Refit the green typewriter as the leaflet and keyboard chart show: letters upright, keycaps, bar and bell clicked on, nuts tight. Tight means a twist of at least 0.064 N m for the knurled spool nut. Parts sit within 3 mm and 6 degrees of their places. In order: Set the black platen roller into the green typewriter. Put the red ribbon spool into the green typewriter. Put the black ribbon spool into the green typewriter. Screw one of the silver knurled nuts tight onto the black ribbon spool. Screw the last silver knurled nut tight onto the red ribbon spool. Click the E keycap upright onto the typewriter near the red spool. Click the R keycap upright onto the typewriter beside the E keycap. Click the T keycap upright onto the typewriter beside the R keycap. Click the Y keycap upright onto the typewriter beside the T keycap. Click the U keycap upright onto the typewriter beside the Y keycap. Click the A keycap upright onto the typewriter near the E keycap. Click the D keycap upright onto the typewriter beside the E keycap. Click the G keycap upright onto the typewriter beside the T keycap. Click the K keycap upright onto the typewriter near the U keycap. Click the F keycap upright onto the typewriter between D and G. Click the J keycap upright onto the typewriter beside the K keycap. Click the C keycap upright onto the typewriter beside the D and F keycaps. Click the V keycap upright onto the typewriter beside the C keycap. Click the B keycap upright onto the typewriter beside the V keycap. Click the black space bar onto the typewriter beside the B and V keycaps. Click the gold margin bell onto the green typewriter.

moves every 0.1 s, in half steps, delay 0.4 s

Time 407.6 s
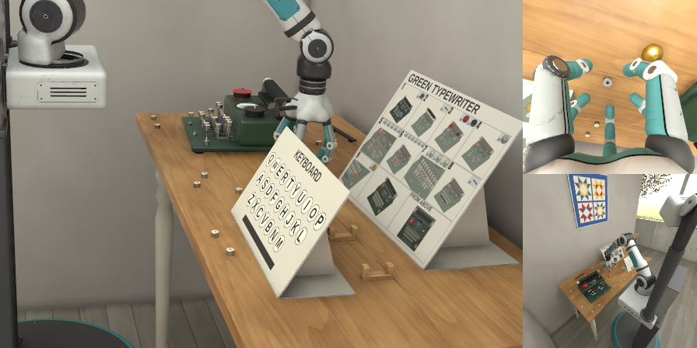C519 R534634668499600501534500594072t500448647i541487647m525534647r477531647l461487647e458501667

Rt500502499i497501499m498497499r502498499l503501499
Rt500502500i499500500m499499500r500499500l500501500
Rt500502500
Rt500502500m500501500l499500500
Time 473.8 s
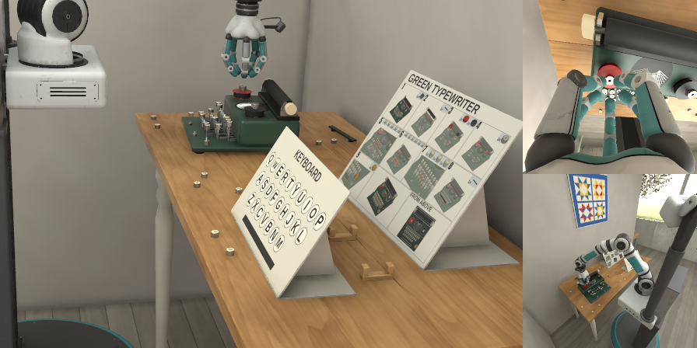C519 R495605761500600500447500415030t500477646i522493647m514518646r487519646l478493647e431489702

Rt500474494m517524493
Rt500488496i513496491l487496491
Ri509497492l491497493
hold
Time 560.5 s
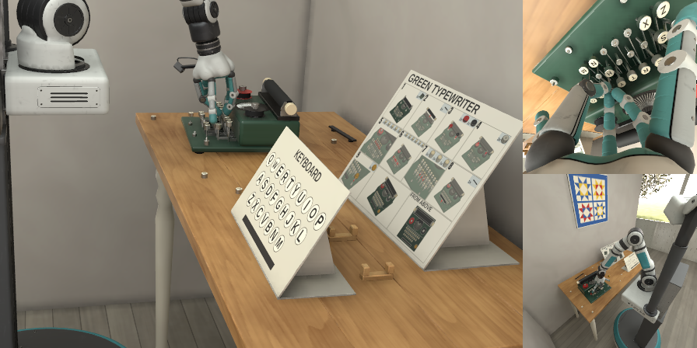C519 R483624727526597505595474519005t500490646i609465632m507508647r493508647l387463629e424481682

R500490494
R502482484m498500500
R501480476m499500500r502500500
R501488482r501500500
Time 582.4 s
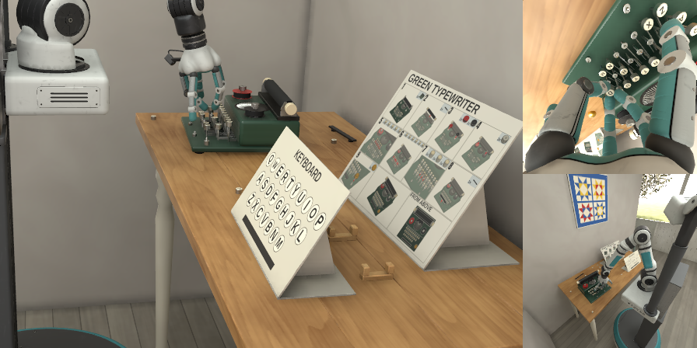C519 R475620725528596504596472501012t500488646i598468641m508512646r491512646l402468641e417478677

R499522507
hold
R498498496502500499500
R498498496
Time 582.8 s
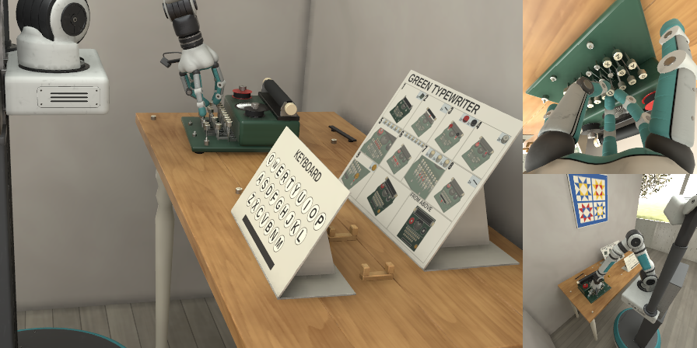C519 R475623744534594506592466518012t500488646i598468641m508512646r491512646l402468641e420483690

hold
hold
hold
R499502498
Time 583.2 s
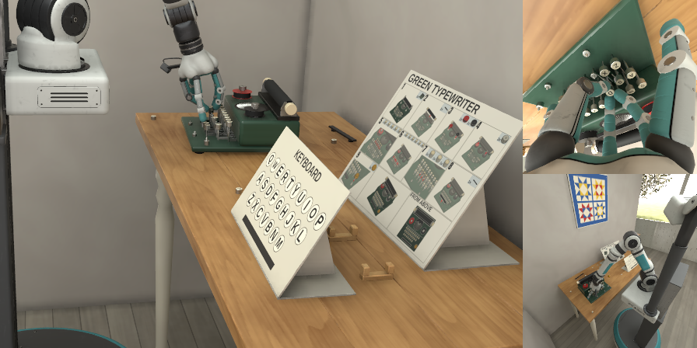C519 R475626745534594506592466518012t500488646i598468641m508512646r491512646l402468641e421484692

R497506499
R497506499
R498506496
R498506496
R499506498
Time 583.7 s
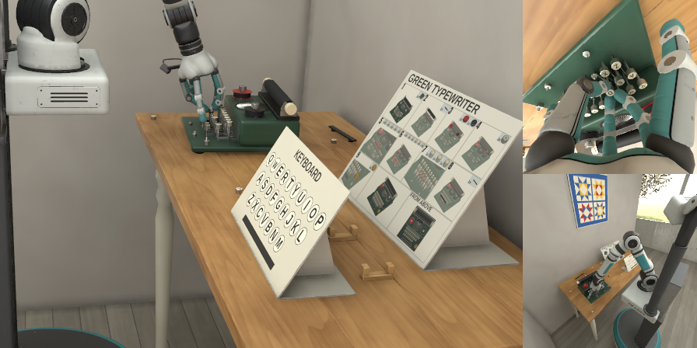C519 R475627745534594507592466518012t500488646i598468641m508512646r491512646l402468641e421484692

R499504498
hold
hold
Rt500502499m499498499r501499499
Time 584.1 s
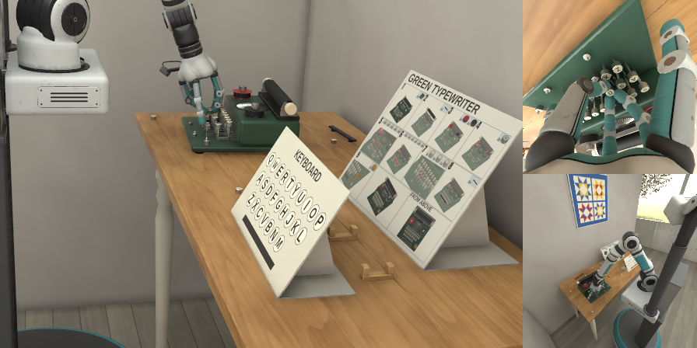C519 R474628745534594507592466518011t500488646i598468641m508512646r492511646l402468641e422485693

R499502498501502502500t500499500m500499500r499500500
Rm500501500
R501502497500498500500t500499500m501501500r499501500
Rt500498500r499502500
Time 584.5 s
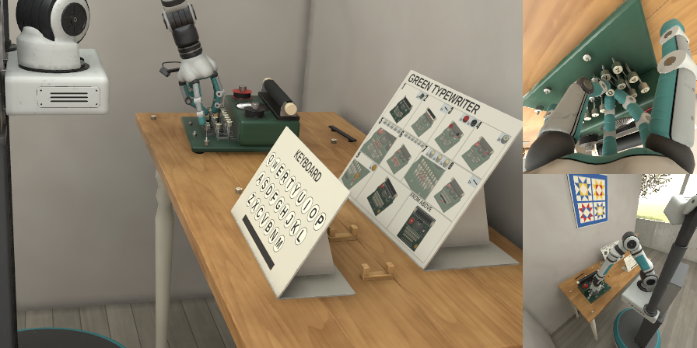C519 R474629745534594507592465518011t500488646i598468641m508512646r492511646l402468641e422485694

R498502496500498500500m501501500
Rt500496501m502503500r497504501
Rt500495501r497505502
Rt500494501m502503500r496505502
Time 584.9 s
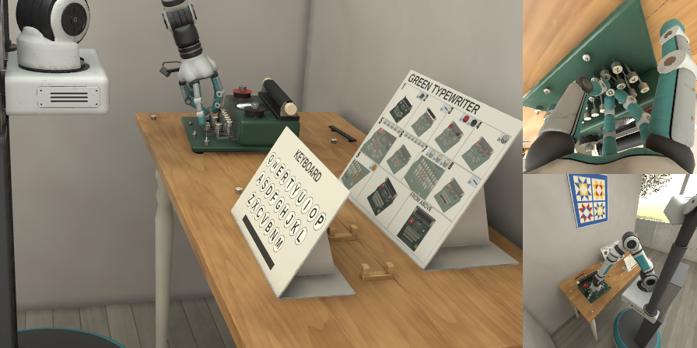C519 R474629746534594507592465518012t500487646i598468641m509513647r491511645l402468641e422485694

Rm501501500r496506502
R501500497t500494502i506498496r496506503l494498496
R498486496t500500502i515495488m498497500r499501502l485495488
R494466496m497496500r500500502
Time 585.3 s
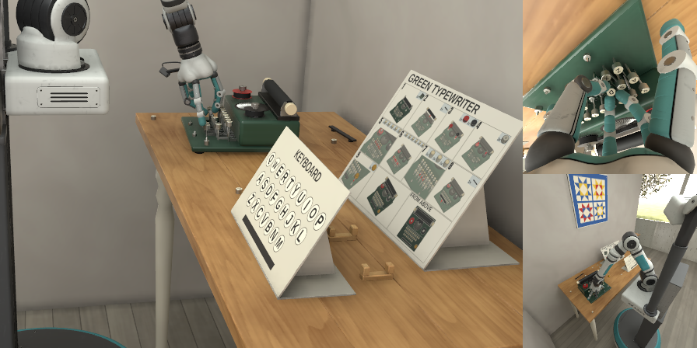C519 R474629745534594507592465519015t500486645i598468641m511515646r491512644l402468641e422485694

R495466489499500507500t500503501r502498501
R502484480498500516500t500504500m497496500r503497500
R507498480498502516500t500505500m497496500r503496500
Rt500502500m498498500r502498500
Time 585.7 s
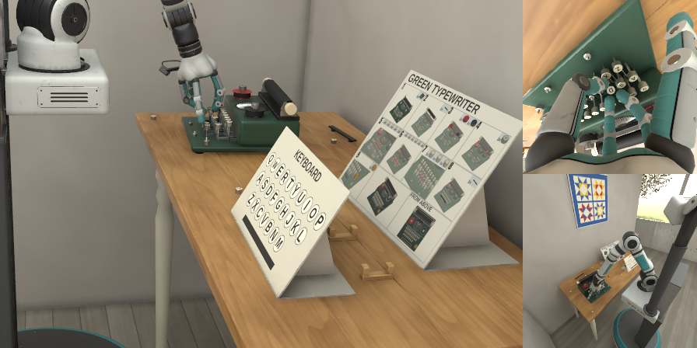C519 R474627745534594507592465519018t500484646i606466635m511515647r490514646l394466634e421485693

Rt500503498i499500501m498497498r502497498l501500501
Rt500501500i501500500m499498500r501499500l499500500
Rt500501499i500500501m499499499r501499499l500500501
R495500504500518500500t500503499i496501504m497497499r502498499l504501504
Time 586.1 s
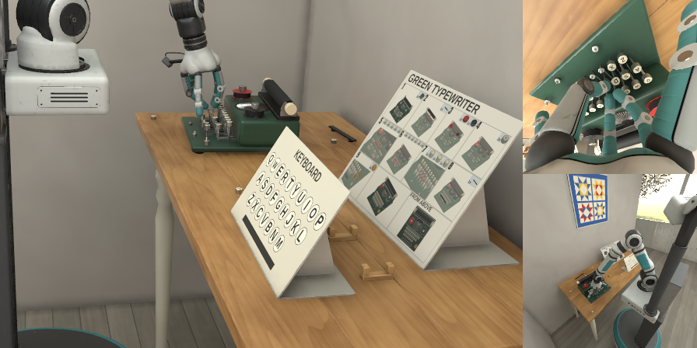C519 R474624742526597505595474518008t500489647i612464629m507510647r492510647l388464629e421483689

R487504516500548500500i494502505m497497498r503497498l506502505
R484506524500566500500i494502505l506502505
R482506525500570500500i495502504l505502504
R489506515500552500500t500497501i505498495m499501500r500502500l495498495
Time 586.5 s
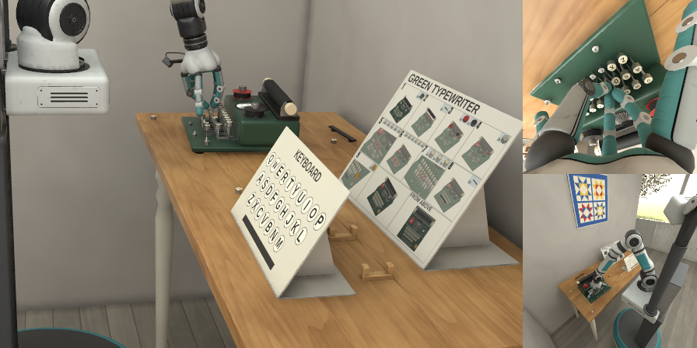C519 R474624742525597505595474518006t500490646i613463629m507509647r493509646l387463629e421483689

R498508505500524500500t500501500i503499497m497499499r502499499l497499497
R503506497i498500501l502501501
R504502494t500502499i495502504
R506500493500496500500
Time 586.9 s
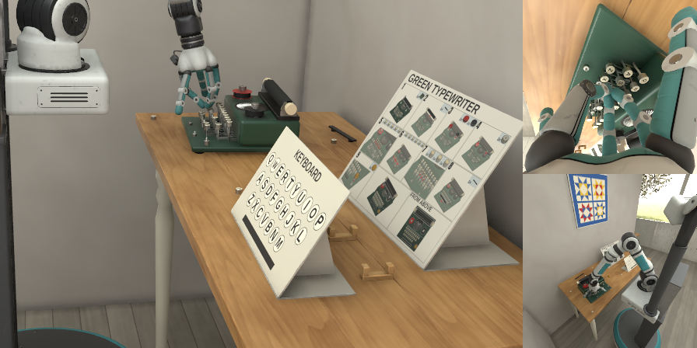C519 R471626747525597493593474472001t500493645i606466635m507507646r493507645l394466635e421486695

R507498495500490500500t500497502i505498496m500501501r501501501l496498497
R506498493502480499500m500502501
R507500491502468499500i506498495l495498496
R505498491500472500500i503499497l496499497
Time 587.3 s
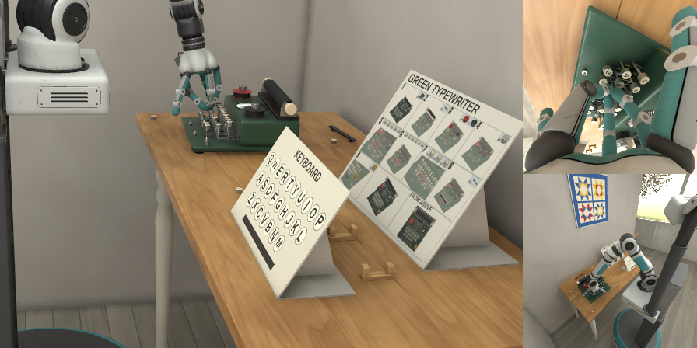C519 R472627747524597491591474467001t500493645i606466635m506506646r493507645l394466634e423487697

R502492495500486500500m499503501r502502501
R502488488500476500500r501501501
R503486477500448500500m499501500r501500500
R502486473500442500500i501500500
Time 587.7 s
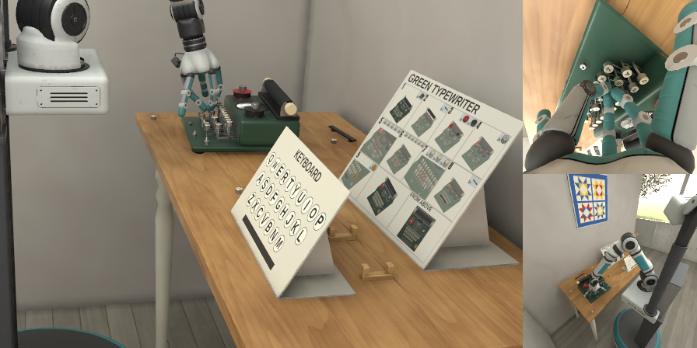C519 R473627746526597496595474483003t500490647i611464630m507506646r493507646l390464631e423486696

R501492482500466500500
hold
R499498498500498500500
hold
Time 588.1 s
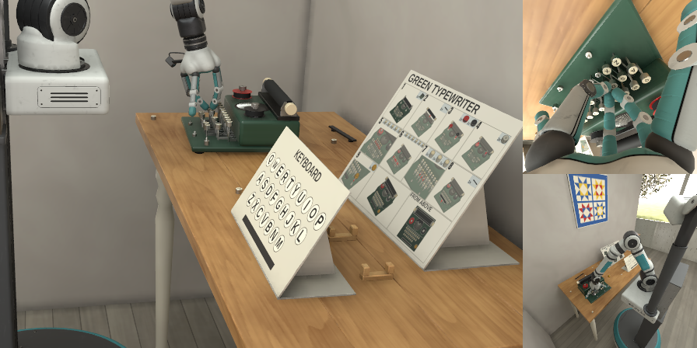C519 R474625743526597503596474510005t500490647i612463629m507509647r493509647l387463629e422484691

hold
R496504510500522500500
R495510519500540500500
R496510517500530500500
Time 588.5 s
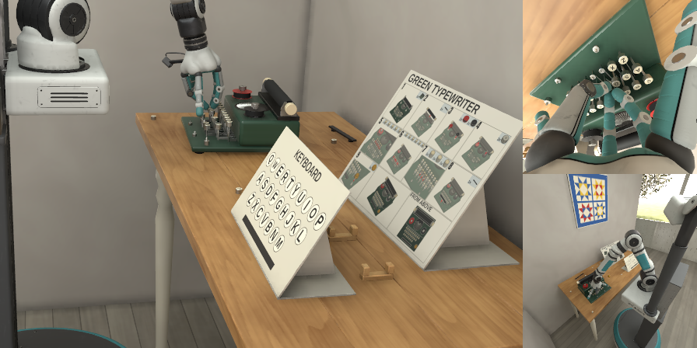C519 R474624742525597505595474519005t500490647i613463629m507509647r493508647l387463629e421483689

R497508508
R498504501
R498502496500496500500
R500502494500470500500m499500500
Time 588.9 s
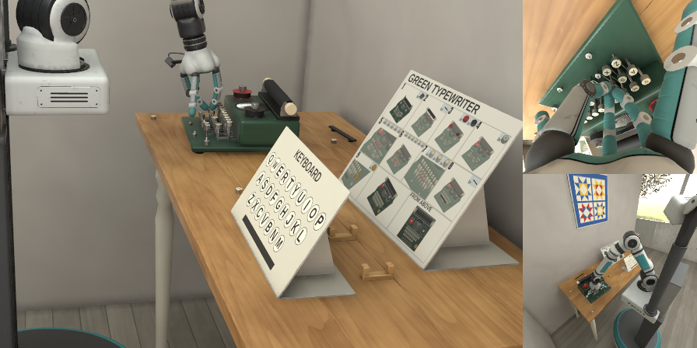C519 R474626745526597500597474502005t500490647i613463629m507509647r493508647l387463629e422484692

R501502491500444500500
R500502489502438499500r502500500
R499502492500460500500m498499500
R500500496500484500500m498499499r502501500
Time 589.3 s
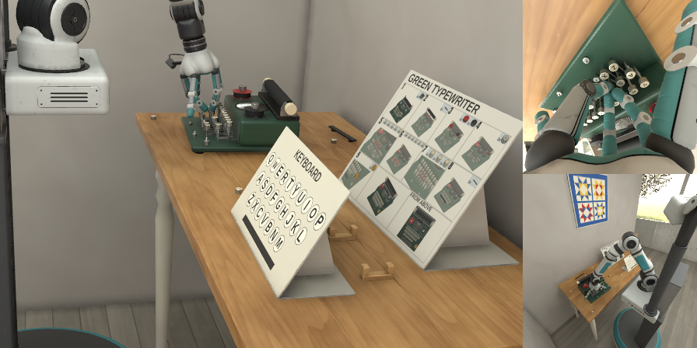C519 R473627746526597501597474504005t500490647i613463629m507509647r493508647l387463629e422485693

R499498498
R498494496500506500500r502501499
R501486487500524500500
R501482482500538500500r501500500
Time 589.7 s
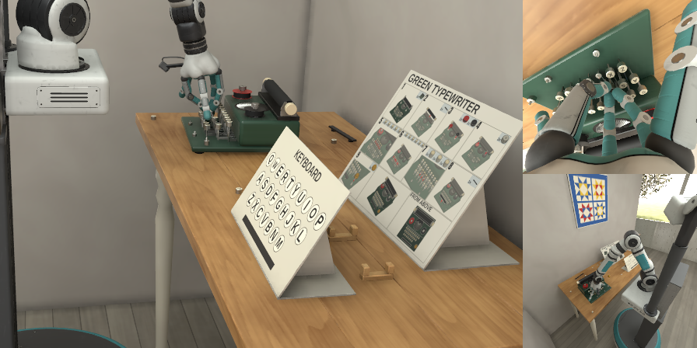C519 R474626745524597510589474536005t500490647i613463629m507509648r493508647l387463629e422484690

R501488487500526500500m499500500
R500494496500508500500
hold
Rm499499499
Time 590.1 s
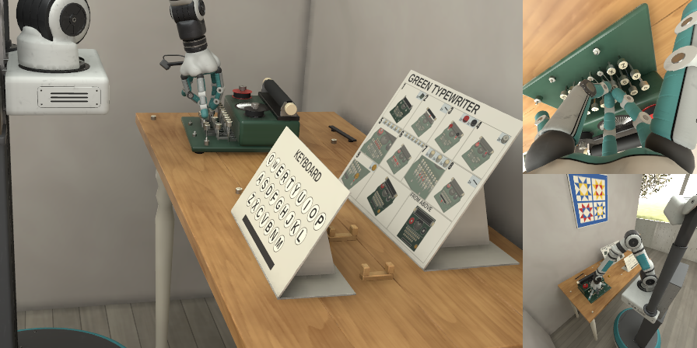C519 R474625743525597507593474526005t500490647i613463629m507508647r493508646l387463629e422483689

R499500498500502500500
R497506508500508500500
R496510517500512500500
R497510514500510500500
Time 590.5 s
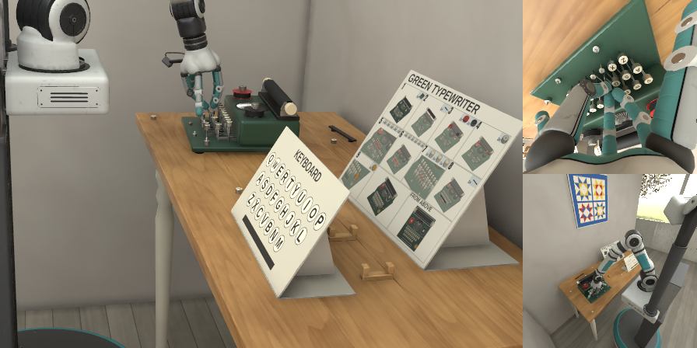C519 R474624742525597505595474519005t500490647i613463629m507509648r493508647l387463629e421483689

R498508505
R497504499
R497502499502496499500
R498502496500484500500
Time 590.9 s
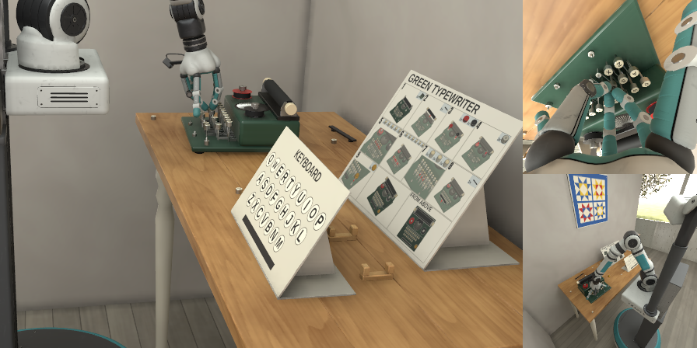C519 R474626745526597503596474513005t500490647i613463629m507508647r493508647l387463629e422484691

R500502494500474500500m498499499
R500502496500480500500
Rr502501499
R499498498m497499499
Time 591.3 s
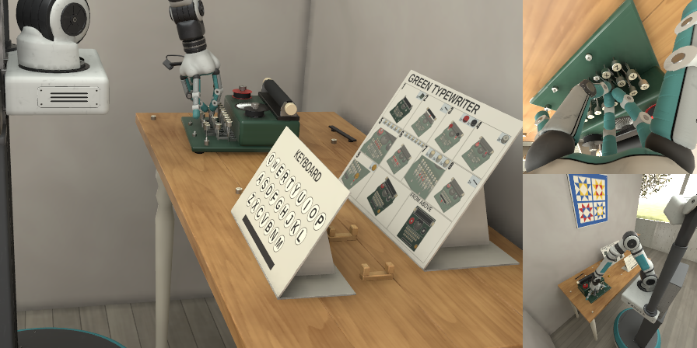C519 R474627745526597504595474514005t500490647i613463629m507508647r493508647l387463629e422485692

R498494494501502502500
R500486485500508500500
R504482479500512500500m499500500r501500500
R502488484500510500500
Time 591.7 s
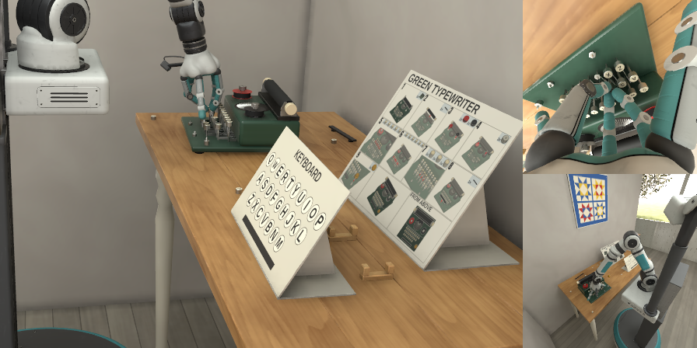C519 R474627745525596507593474525005t500490647i613463629m507508647r493508647l387463629e422484691

hold
hold
hold
R497504508
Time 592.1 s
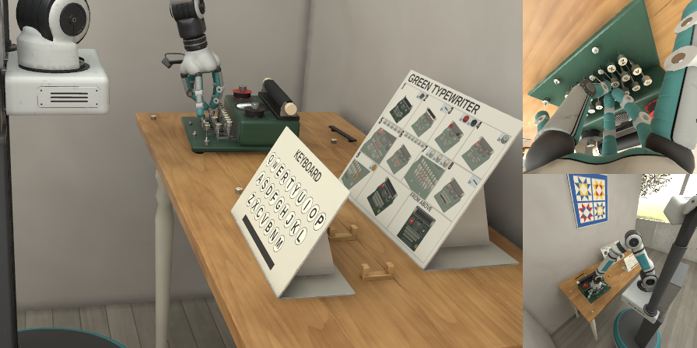C519 R474624742525597505595474519005t500490647i613463629m507509647r493508647l387463629e421483689

R496508517
R497510514
R498508505
R498508501
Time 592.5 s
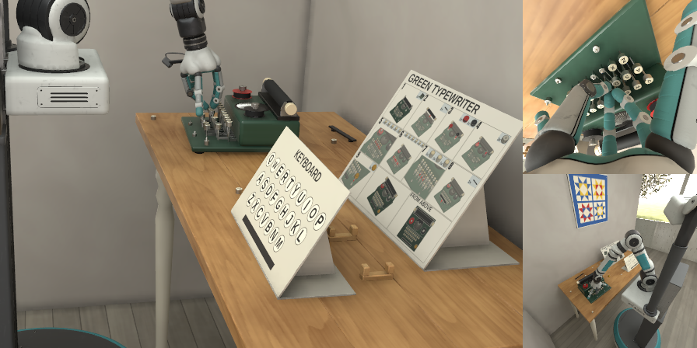C519 R474624742525597505595474518005t500490647i613463629m507509647r493508647l387463629e421483689

R497508499
R497510499
R498512496m499499499
R498514496m499498499r503499500
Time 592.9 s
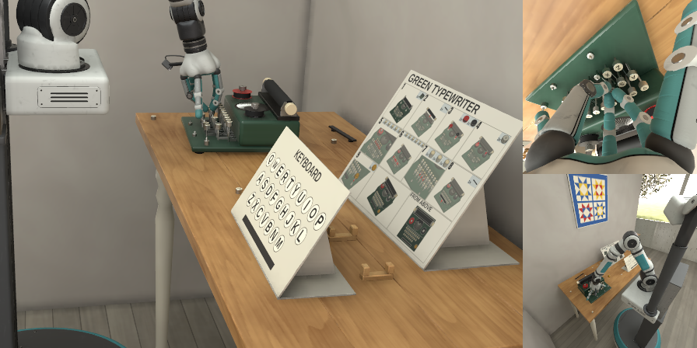C519 R474627745526597505595474518005t500490647i613463629m507509647r493508647l387463629e422484692

R497512497r503499500
R497502497r504500500
R498492494
R501486487r504499499
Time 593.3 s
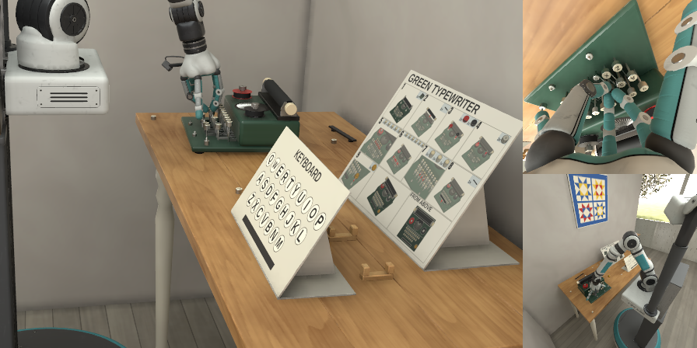C519 R474627745526596505595473518005t500490647i613463629m506509647r492508647l387463629e423485692

R503480477m499500500r502499499
R503486481r501500500
R501494491
Rr500500499
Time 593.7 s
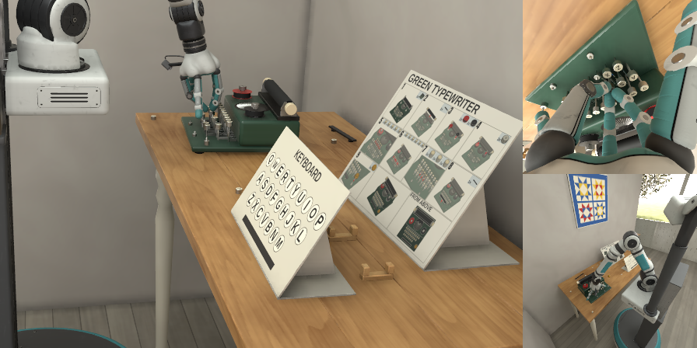C519 R474626745526597505595474518005t500490647i613463629m507508647r494508647l387463629e422484692

hold
R497496497r501500499
R492484490
R485470485
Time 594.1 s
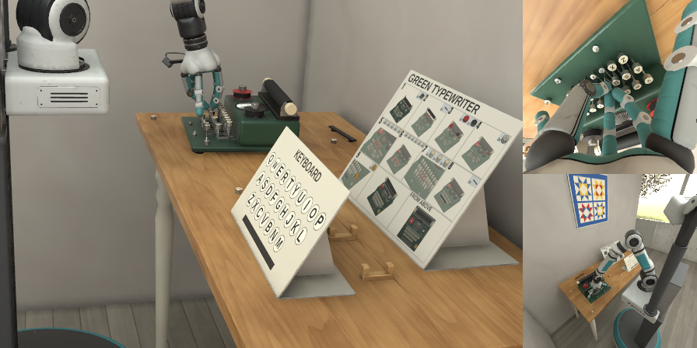C519 R474624742525597505595474519005t500490647i613463629m507508647r493508648l387463629e421483689

R477462477
R472462470
R473470472
R478476479
R488486488
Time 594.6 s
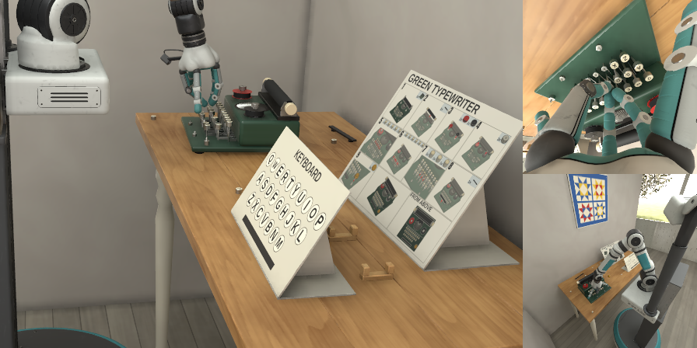C519 R473621741525597505595474518005t500490647i613463629m507508647r493508647l387463629e419481686

hold
hold
hold
B501499500
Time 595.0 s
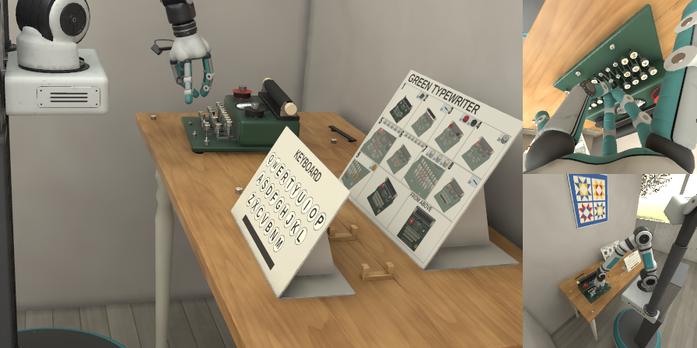C519 R467615736526597505595474519005t500490647i613463629m507508647r493508647l387463629e413477678

B508495500
B520486499
B532478499
B538474499
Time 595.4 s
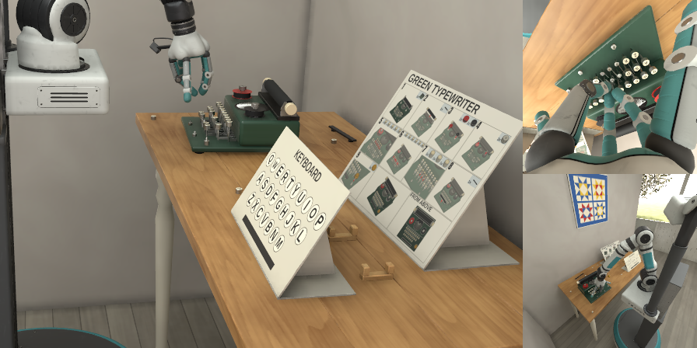C519 R467614735526597505595474519005t500490647i613463629m507508647r493508647l387463629e412477677

B536476498
B526482499
B512492500
hold
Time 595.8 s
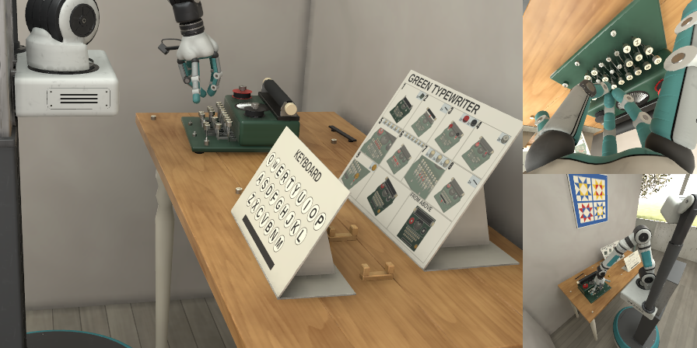C519 R475614732526596505595474518005t500490647i613463629m507508647r493508647l387463629e421477674

hold
hold
hold
hold
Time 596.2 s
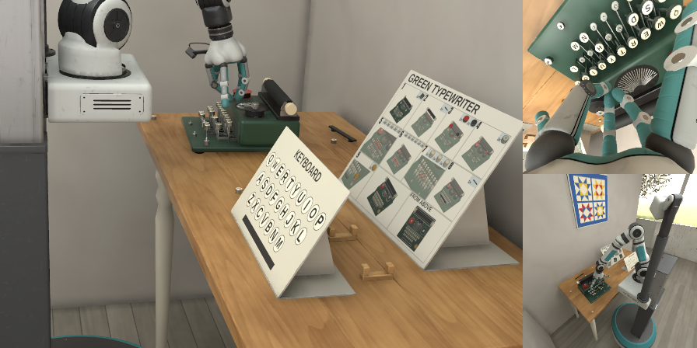C519 R490614727525597505595474518005t500490647i613463629m507508647r493508647l387463629e434477670

hold
hold
R502472495500502500500t500499500m499501500r500501500
R509444485503506501500t500495500m501503500r498503500
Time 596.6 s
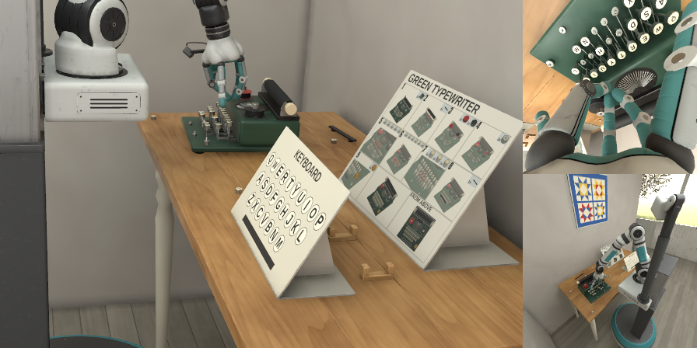C519 R489614728526597505595474518005t500490647i613463629m507508647r493508647l387463629e434477670

R531432461506518504500t500492500m504506500r497506500
R552440434506532508500t500490500m505508499r495508500
R570466416507544510500t500489500m507510500r494510500
R580498407508550509500t500489500m507510500r493510500
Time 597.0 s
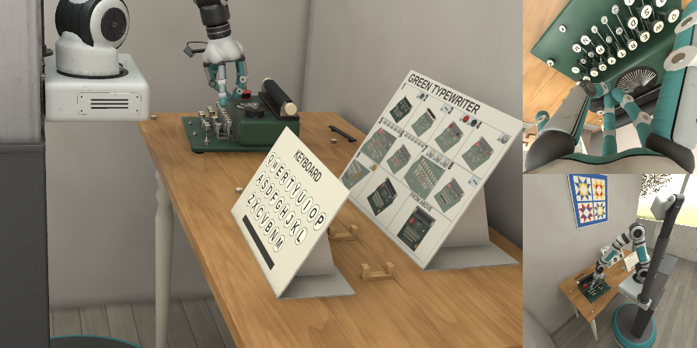C519 R489612727525597504595474518005t500490647i613463629m507508647r493508647l387463629e433476669

R586518407508552509500t500490500m506509500r494509500
R592526409507552510500m504506500
R598530419505552511500
R605532429504552509500
